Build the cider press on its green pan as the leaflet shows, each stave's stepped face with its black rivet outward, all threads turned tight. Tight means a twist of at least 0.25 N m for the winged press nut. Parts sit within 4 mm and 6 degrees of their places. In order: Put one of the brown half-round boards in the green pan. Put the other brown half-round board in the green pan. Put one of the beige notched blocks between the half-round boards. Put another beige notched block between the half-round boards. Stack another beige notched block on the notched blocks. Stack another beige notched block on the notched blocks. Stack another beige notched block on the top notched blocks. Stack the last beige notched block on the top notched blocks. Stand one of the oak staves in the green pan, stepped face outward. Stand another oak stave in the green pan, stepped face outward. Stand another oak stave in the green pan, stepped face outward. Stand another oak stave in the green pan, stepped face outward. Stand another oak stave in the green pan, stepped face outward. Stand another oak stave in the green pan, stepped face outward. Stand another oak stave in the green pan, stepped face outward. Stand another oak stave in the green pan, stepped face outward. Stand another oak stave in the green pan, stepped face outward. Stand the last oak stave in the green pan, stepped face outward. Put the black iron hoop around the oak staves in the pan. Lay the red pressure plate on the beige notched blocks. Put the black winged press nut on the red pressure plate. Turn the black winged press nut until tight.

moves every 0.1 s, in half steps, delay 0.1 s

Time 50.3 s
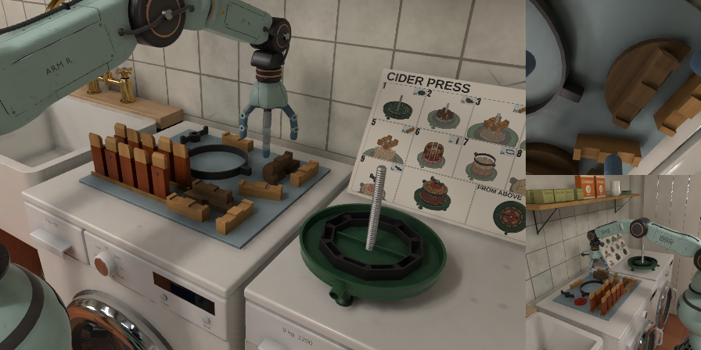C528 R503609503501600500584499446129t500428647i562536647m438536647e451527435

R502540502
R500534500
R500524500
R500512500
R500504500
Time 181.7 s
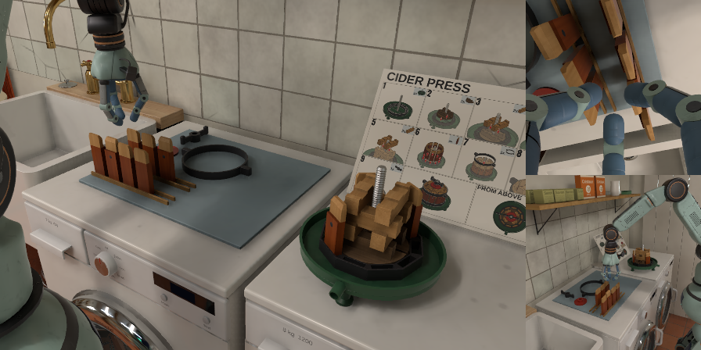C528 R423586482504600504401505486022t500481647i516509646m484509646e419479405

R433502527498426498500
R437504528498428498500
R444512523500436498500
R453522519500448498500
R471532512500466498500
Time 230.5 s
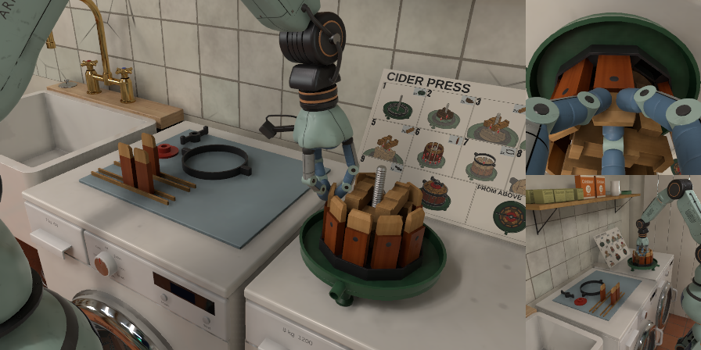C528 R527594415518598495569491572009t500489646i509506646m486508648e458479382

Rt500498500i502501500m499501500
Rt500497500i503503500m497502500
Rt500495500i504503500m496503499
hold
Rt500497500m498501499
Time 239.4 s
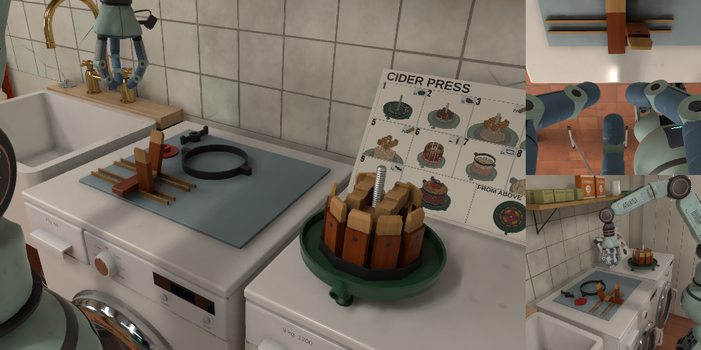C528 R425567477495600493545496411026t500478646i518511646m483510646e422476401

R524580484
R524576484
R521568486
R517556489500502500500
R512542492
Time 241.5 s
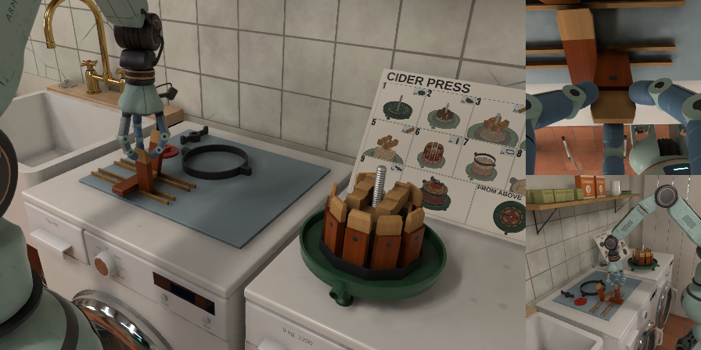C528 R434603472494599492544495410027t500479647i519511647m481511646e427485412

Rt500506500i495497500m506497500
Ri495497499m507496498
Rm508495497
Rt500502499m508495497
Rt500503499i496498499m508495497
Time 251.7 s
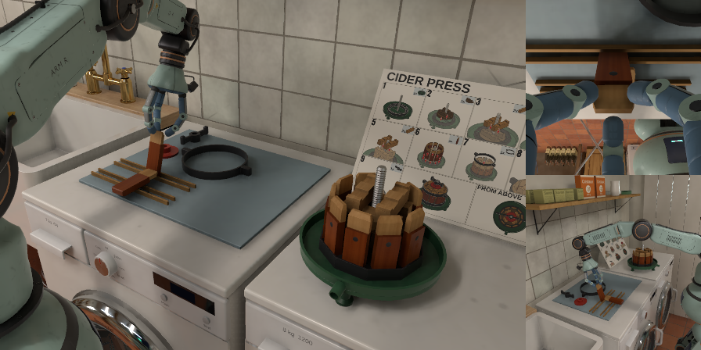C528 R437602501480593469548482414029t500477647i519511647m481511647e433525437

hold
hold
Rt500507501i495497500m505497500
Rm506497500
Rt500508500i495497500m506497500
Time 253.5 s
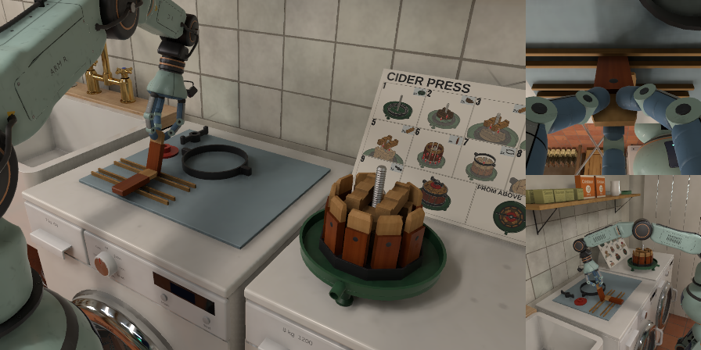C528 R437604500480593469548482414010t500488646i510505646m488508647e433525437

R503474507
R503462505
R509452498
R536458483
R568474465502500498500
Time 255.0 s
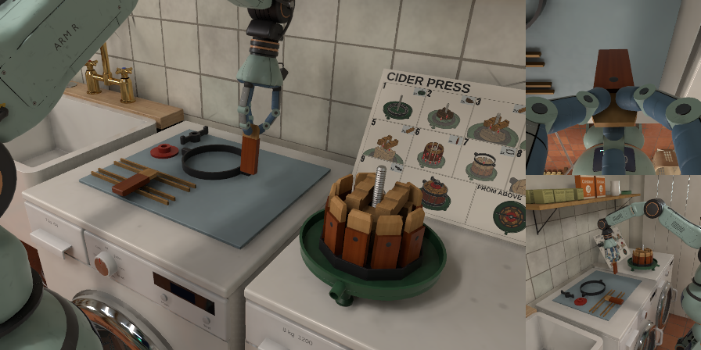C528 R494588472487597480546488412009t500489646i510505646m487508648e457502415

R610490443507500495500
R610490441507500495500
R612490441506500493500
R610492443506500493500
R610492443507500495500
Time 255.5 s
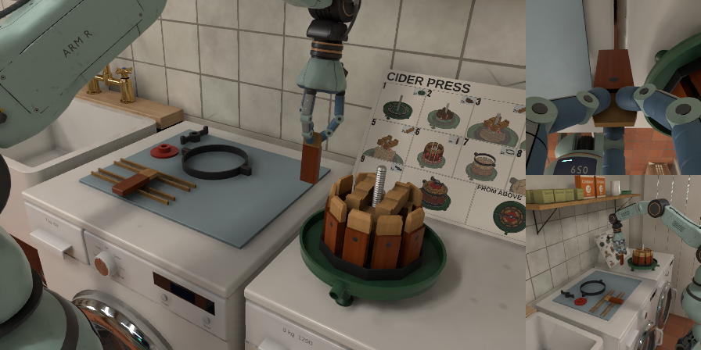C528 R527585454492599487546492411009t500489646i510505646m487508648e469503406

R610492443507500495500
R610492443505500495500
R602494443505500495500
R578500440505500495500
R547508442505500495500
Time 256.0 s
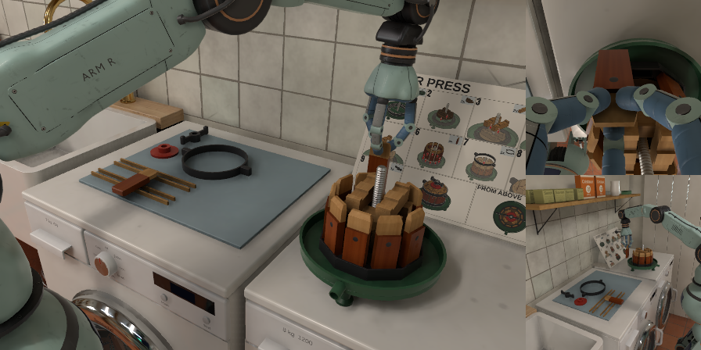C528 R556583438495600492545495411009t500489646i510505646m487508648e484515398

R514512450
R494514460
R490510478
hold
hold
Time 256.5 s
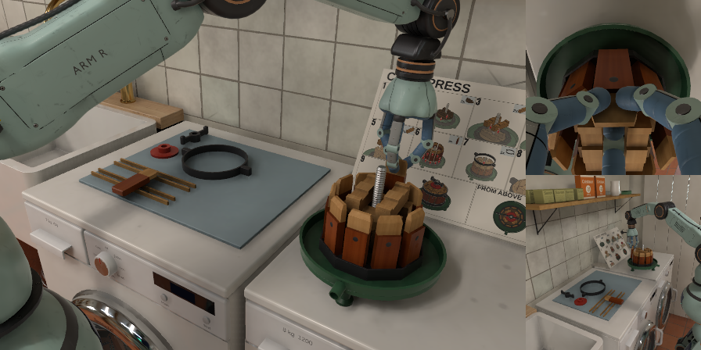C528 R558586427497600494545496411009t500489646i510505646m487508648e485509391

hold
hold
R498500500498500502500
R498502498495502503500
R498502498495502503500
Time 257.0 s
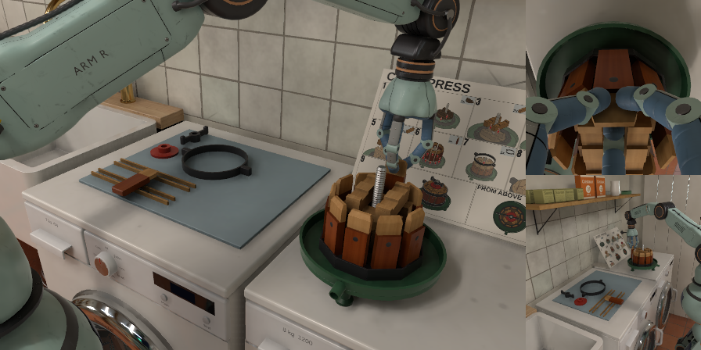C528 R558586427496600493545495411009t500489646i510505646m487508648e485510391

R498502498495502503500
R498502498493502503500
R500502500493500503500
R498502500495500505500
R498502498495502505500
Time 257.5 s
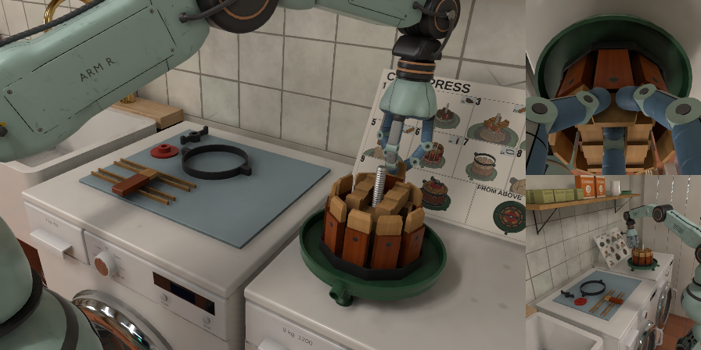C528 R558587427494599488544492411009t500489646i510505646m487508648e487514393

R500504498
R500510500
R500512500
R500510500
R500510500
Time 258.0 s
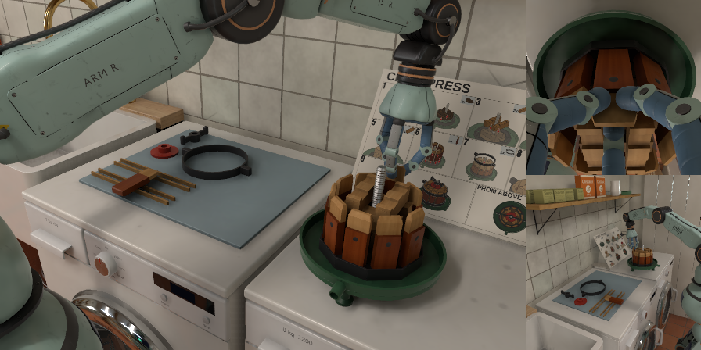C528 R558589426491599486543491410009t500489646i510505646m487508648e488517394

R500510500
R500510500
R500510500
R500512500
R500512500
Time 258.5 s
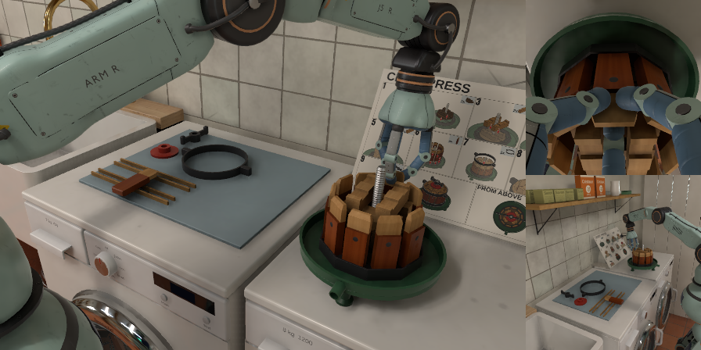C528 R558592426491599486543491410009t500489646i510505646m487508648e488517394

R498510500
R498510500
R500506500
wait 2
Rt500498501i501501501m505497498
Rt500499500i500501500m501499500
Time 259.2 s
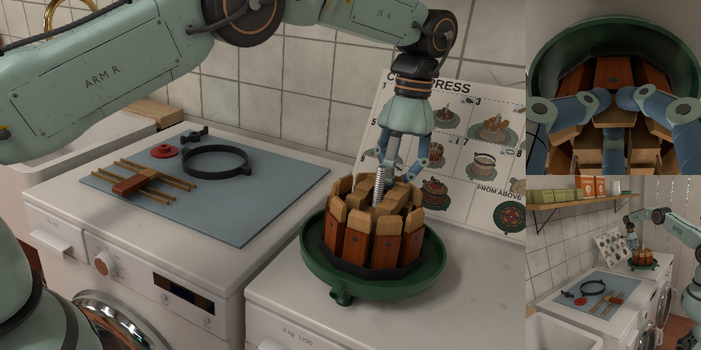C528 R558594426491599486543491410010t500488646i511505646m487508648e488518394

Rt500498500i501501500m498501500
Rt500497500i503502500m497502500
Rt500496500i504503500m497502499
hold
Rt500498500
Rt500498501i502502501
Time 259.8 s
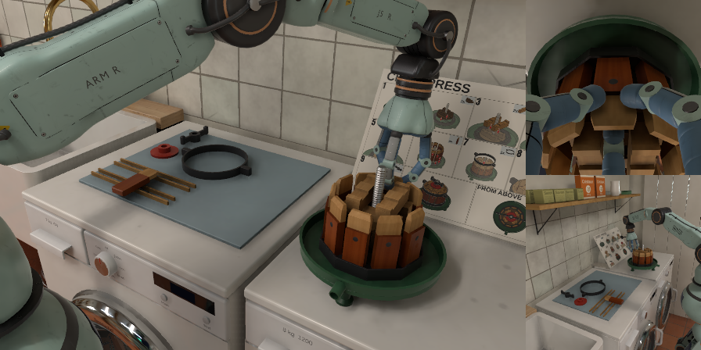C528 R558594426491599486543491410019t500484646i514507646m484510647e488518394

hold
R502500502m501499499
Rt500499500
hold
R500496500
R500492500
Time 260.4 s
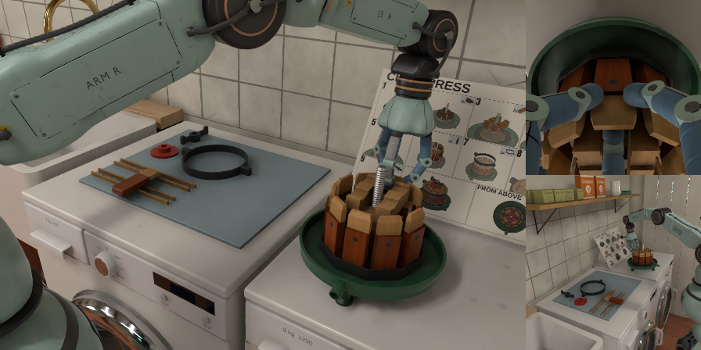C528 R558594427491599486543491410021t500482647i516509647m484509646e489518394

R500486500
R500476500
R500470500
R500468500
R500472500
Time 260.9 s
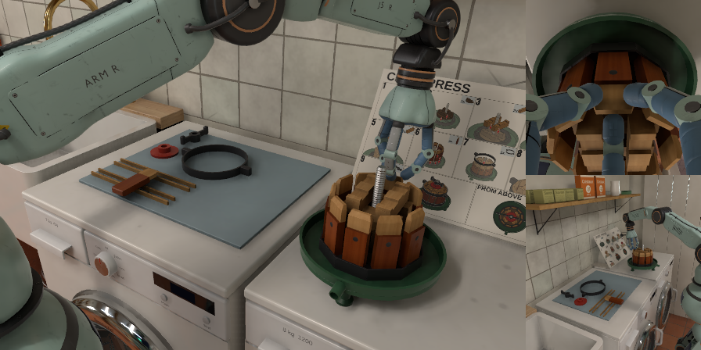C528 R558590427491599486543491410021t500482647i516509647m484509646e488517394

hold
R500496500
hold
hold
hold
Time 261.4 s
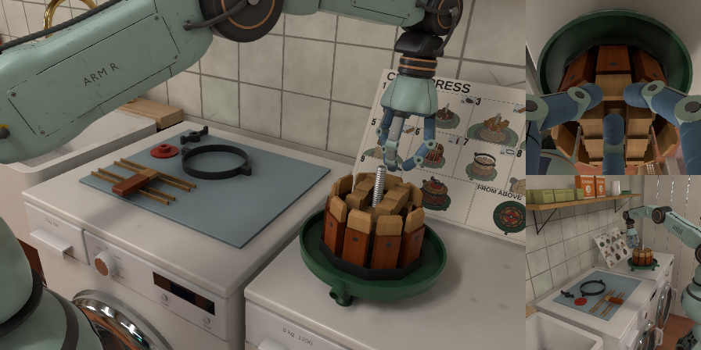C528 R558585427491599486543491410021t500482647i516509647m484509646e488516394

hold
R480492508498490502500t500492500i508504500m493504500
R458486518497480505500t500480500i518510500m482510500
R431494529498468510500t500480500i518510500m482510500
R413510535498460512500
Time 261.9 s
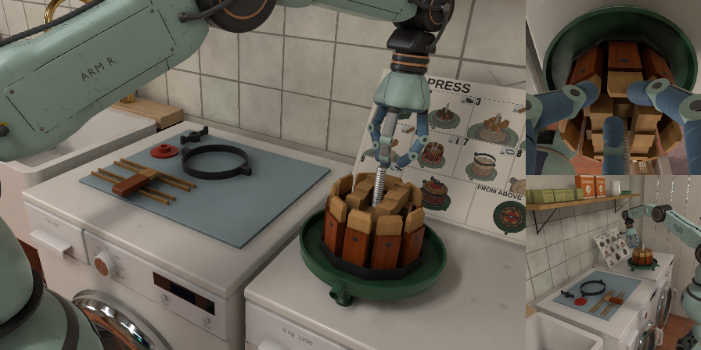C528 R555584428491598485548491413027t500478647i519511647m482511646e485513395

R402518539497454514500
R393518543496450518500
R391518543496452520500
R391518543498452520500
R389520544498450520500
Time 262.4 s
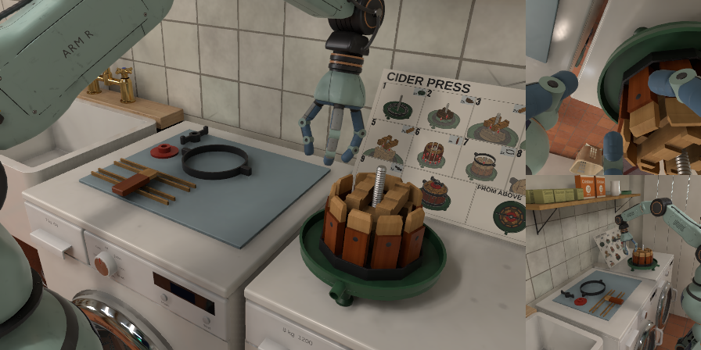C528 R527588439486596476582498443063t500460647i534520647m466520646e472502402

R391518543498452522500
R391520545499452522500
R393520543501454523500
R391518543501454525500
R389518543501452527500
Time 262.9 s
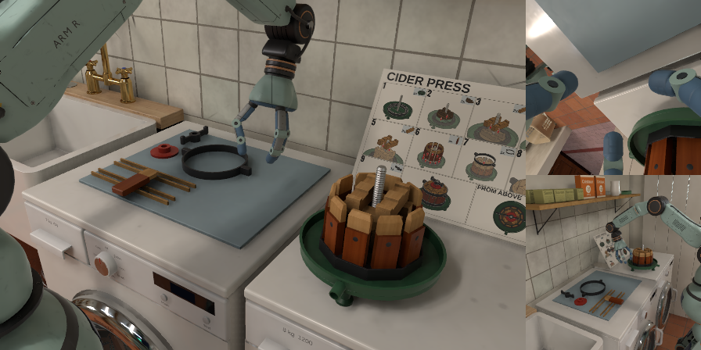C528 R496593451481593467598515487064t500460647i535520647m466520646e460499410

R389520544503452527500
R391522545503454527500
R393520543502456529500
R391520545502456529500
R391520543504458529500
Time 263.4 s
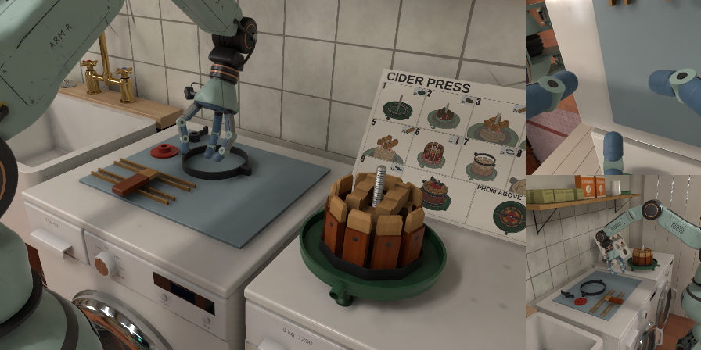C528 R466599464475587458587539530064t500460647i535520647m466520646e448504421

R393520543506458530500
R398518540504460531500
R402520539504462529500
R420528533505470526500
R436536524504478519500
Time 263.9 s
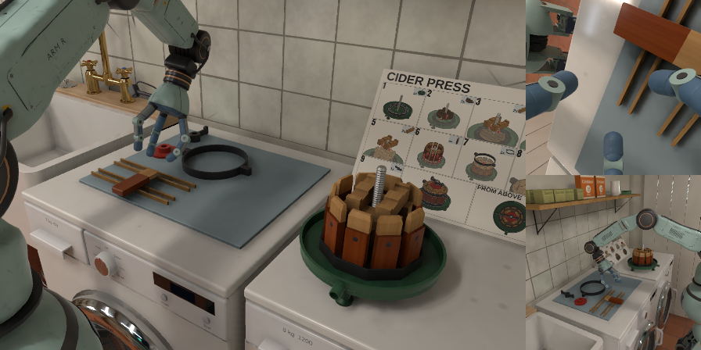C528 R439603474471582451558556559064t500460647i535520647m466520646e436514432

R465540513502488511500
R485538505501494506500
R498524502
hold
hold
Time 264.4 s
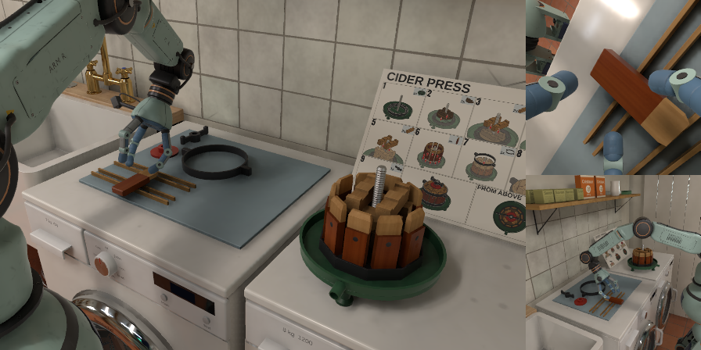C528 R427613479468579448541561568064t500460647i535520647m466520646e433523437

hold
R500518500503500496500
R498536500505500495500
R498538500
R500532500
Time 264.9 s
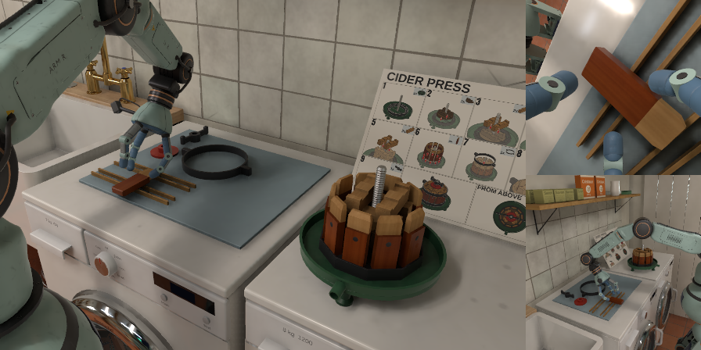C528 R427617479470581449542559569064t500460647i535520647m466520646e432524437

R502518500
R500506500
hold
R500500500
Ri495497500m504498500
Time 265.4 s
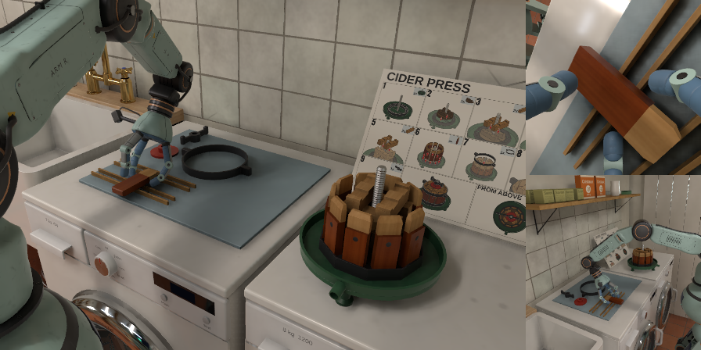C528 R427621479470581450542559569064t500460647i535520647m466520646e432526438

Ri497499501m503498501
Ri497499501
Ri497499501m503498501
Ri497498501m503498501
hold
Ri497498501m503498501
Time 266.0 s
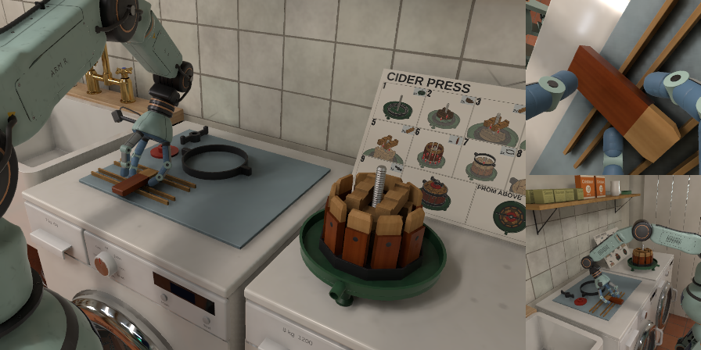C528 R427621479470581450542559569058t500460647i531518648m469518647e432526438

Ri497498501m503499501
R500502498500498500500m503499501
Ri497499501m503498501
R498502498m503498501
Ri496499501m503498501
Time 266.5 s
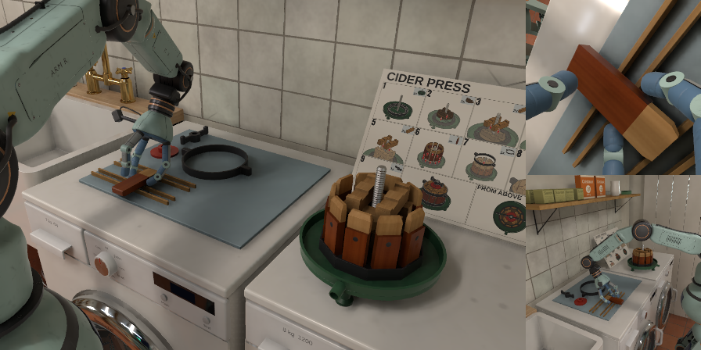C528 R427621479470581450542558570054t500460647i529517649m473515649e433526438

Rm503498501
Rm504498500
Ri498499500m505497499
Rm506497499
Rm506497499
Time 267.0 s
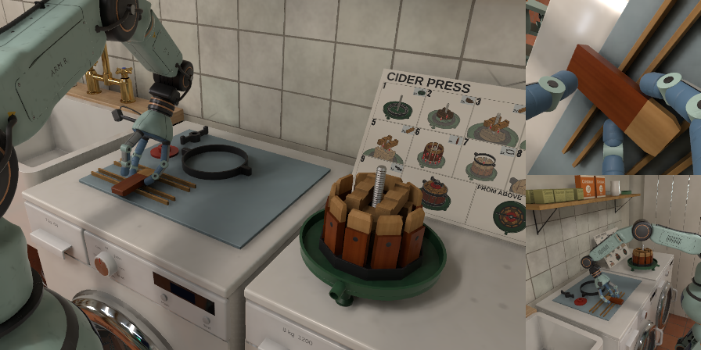C528 R427621480470581450542558570050t500460647i528516650m477513650e433526438

Rm506497499
hold
Ri498500500m504499499
Ri498499500m504501499
hold
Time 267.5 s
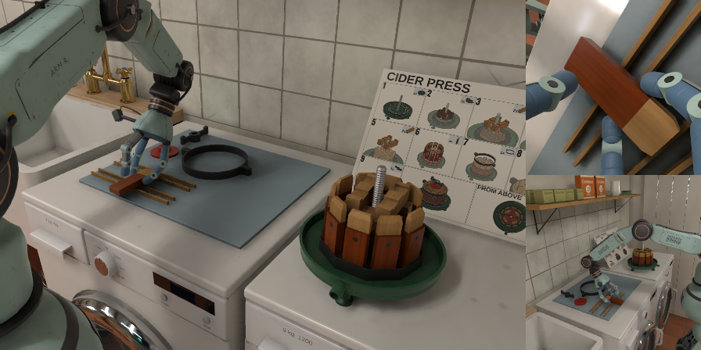C528 R427621479470581450542558570047t500460647i529516650m480510650e433526438

R498500498
R498498498
R498490498i498498500
R500484500m503500499
R502472500
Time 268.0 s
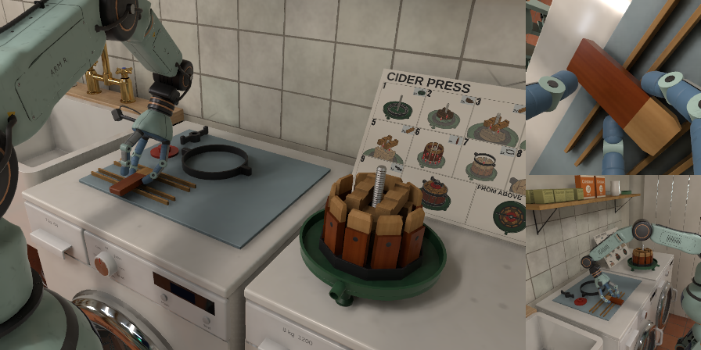C528 R427620479470581450542558570048t500460647i530516651m481511650e432525437

R502460500
R505458495497508485500
R511464488493520464500
R517476479492530447500
R521484476494538438500
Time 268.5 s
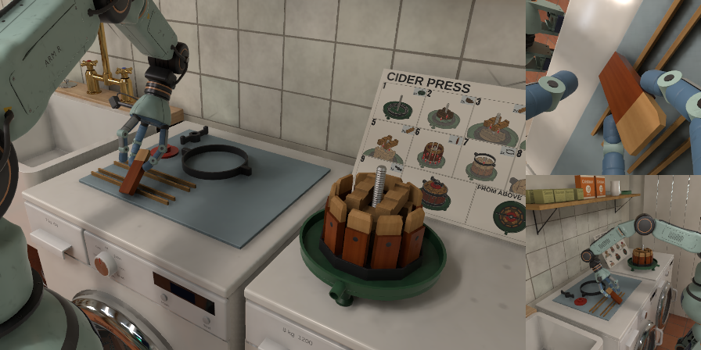C528 R429612478475583450550556567048t500460647i530516651m481511650e431517435

R526488475498542430500
R526490473501544427500
R526490473507544426500
R526490475511542427500
R526488473515544426500
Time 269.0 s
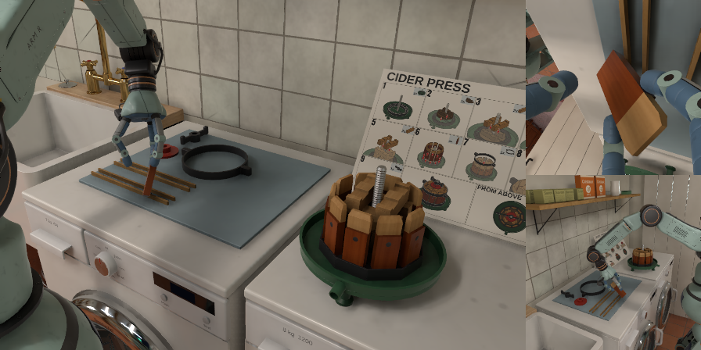C528 R437608471513586452594504533048t500460647i530516651m481511650e423506430

R526490473521542427500
R526490473525540428500
R526492473529538430500
R523494476529532439500
R521496480527526446500
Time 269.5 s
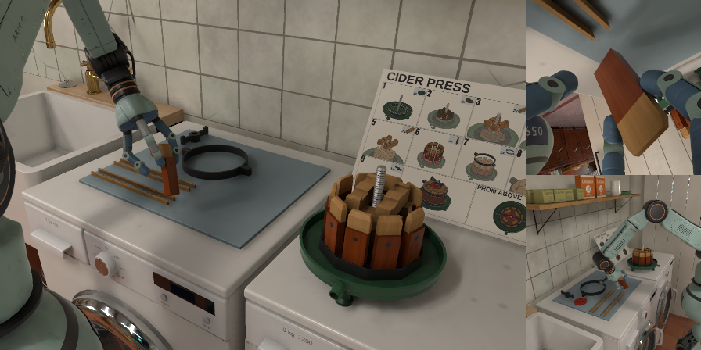C528 R445604463550574455579440490048t500460647i530515651m481511650e416501427

R516506483521520457500
R511518488516512471500
R506520493510506484500
hold
R500502500500500498500
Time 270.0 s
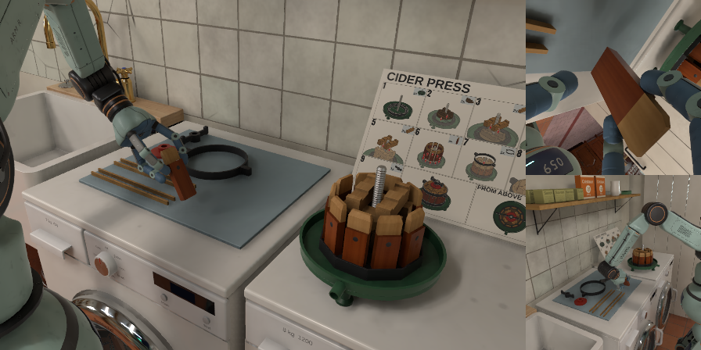C528 R450606459567562458552421466048t500460647i530515651m481511650e413503429

hold
hold
R500498500501500504500
R498498500506498509500
R498496498511498515500
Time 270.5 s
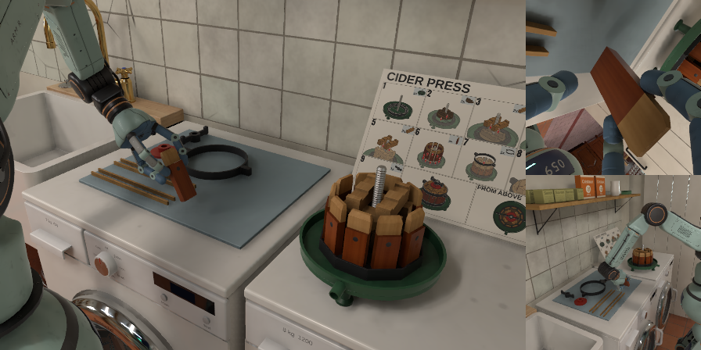C528 R449607459567562459552422466048t500460647i530515651m481511650e413503429

R499496494514496521500
R499498496517494526500
R499500496519494528500
R499500494519494528500
R499502494519494526500
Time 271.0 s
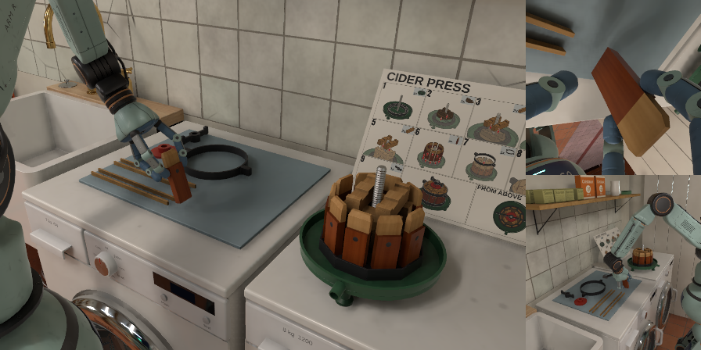C528 R449607459554579472568439459048t500460647i530515651m481511650e417492420

R499504496516496524500
R501504496512498519500
R500504498508498512500
hold
hold
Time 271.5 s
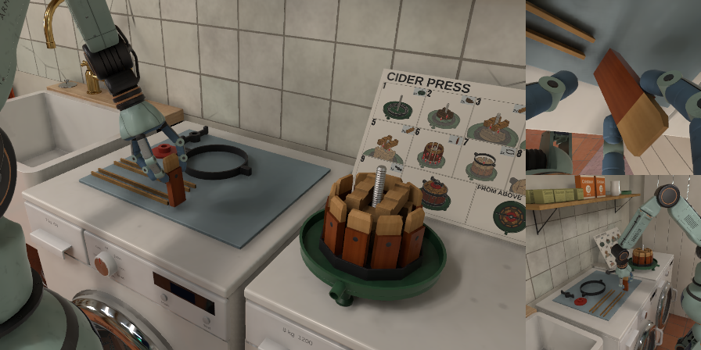C528 R448608458539591485579459455048t500460647i530515651m481511650e422485412

hold
R502500500502500502500
R504504499503500507500
R507506495502500509500
R507506497503500507500
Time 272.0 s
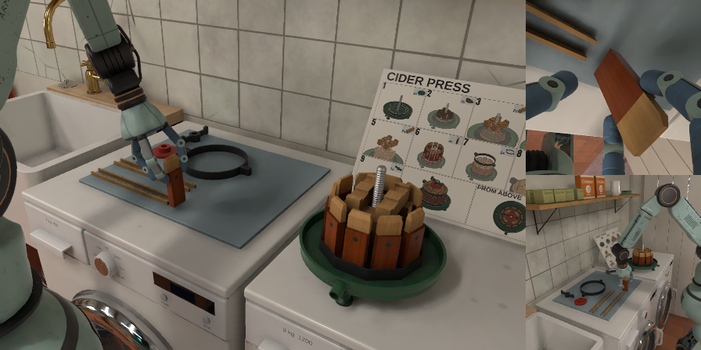C528 R449609458536592486580461454048t500460647i530515651m481511650e423485412

R504508499503500505500
R500510498
R500506498
R500502500
hold
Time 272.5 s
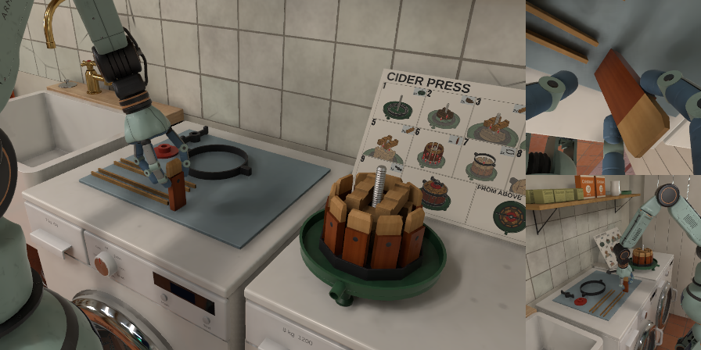C528 R450610457533594488582465454048t500460647i530515651m481511650e424485412

hold
R500502500i498499500m502500500
Ri499500500m501500500
Rt500499500i501501500m499501500
R500500500t500496500i503502499m497502499
Rt500494500i505503499m494503499
Rt500488500i513508496m480512497
Rt500493500i508506497m482510498
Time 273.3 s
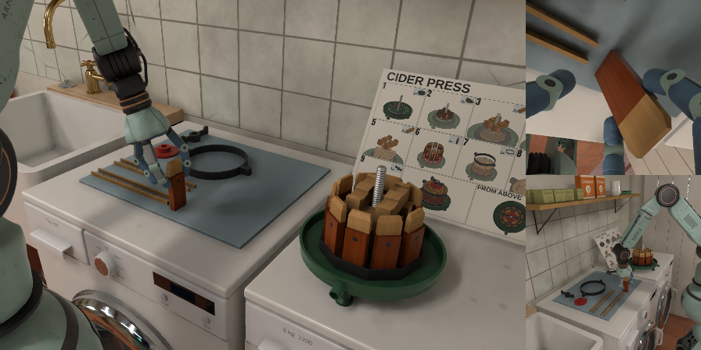C528 R449611457533594488582465454054t500457647i533517650m479512649e424485412

Rt500499500i503504497m487507498
Rt500506500
Rt500507500i497499499
hold
Rt500502500
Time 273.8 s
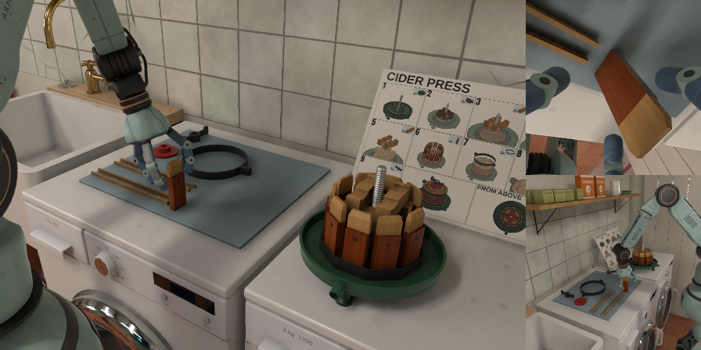C528 R449611457533594488582465454073t500455647i539522647m462522647e424485412

hold
hold
hold
hold
R500498500
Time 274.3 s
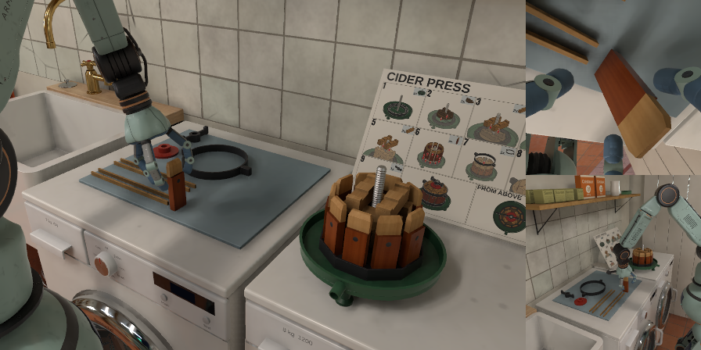C528 R449611457533594488582465454071t500457647i538522647m462522647e424485412

R500492500
R500486500
R500478500
R500466500
R500442500
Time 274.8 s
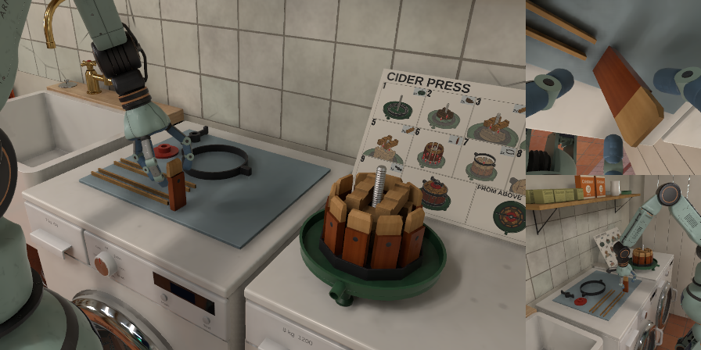C528 R449608457533594488582465454071t500457647i538522647m462522647e424483410

R500432500
R500456500
hold
hold
hold
